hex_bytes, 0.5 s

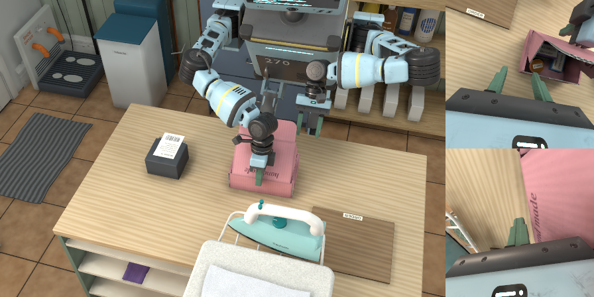R 67 1279 1048, -6 97 -25, 24 25 94, 0. L 235 1202 1189, -16 85 -50, -97 -6 23, 50. Base. Camera 1363, -3 73 68, 100 4 0

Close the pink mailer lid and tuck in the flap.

7F7834933800800800FFF5F191B74672D38B7E58A9800800800
